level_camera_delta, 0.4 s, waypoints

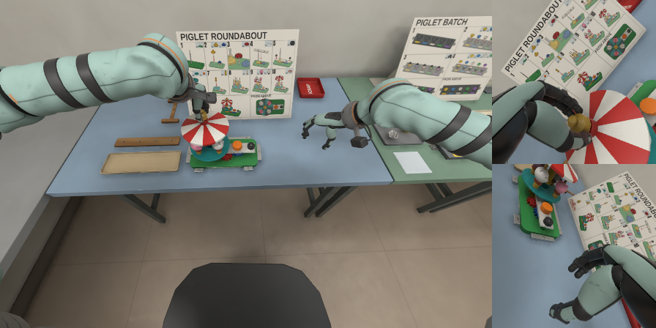R 203 396 340, 0 100 0, -70 0 71, 51, tips 13 8 105, 20 71 105, 5 71 106. L -120 328 375, 0 100 -1, -7 -1 -100, 25, tips 11 -20 105, 20 -58 105, 6 -58 106. Base. Head 1 46. Camera 518, 0 84 54, 100 0 0

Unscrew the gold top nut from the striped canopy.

R500500500500500500499t499500500i500500500m500500500 L499500501500600499505t500503499i500498500m500497499 B500500500
